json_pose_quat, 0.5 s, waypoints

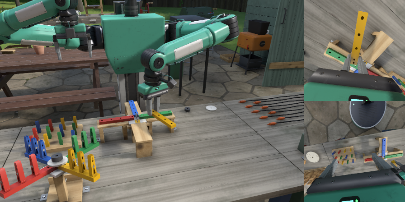R 383 -291 321, 0 1 -100, 0 100 1, 110. L 579 -15 126, -1 -1 -100, 38 -92 0, 21. Base. Camera 1353 -202 566, -87 21 -44, 24 97 -1
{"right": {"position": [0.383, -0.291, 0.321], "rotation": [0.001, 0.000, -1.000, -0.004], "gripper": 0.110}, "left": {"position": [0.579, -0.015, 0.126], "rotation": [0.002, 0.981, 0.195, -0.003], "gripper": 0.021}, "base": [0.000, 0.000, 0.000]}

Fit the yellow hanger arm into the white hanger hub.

{"right": {"rotation": [0.001, 0.000, -1.000, -0.003]}, "left": {"position": [0.566, -0.076, 0.116], "rotation": [0.005, 1.000, -0.005, -0.002], "gripper": 0.000}}
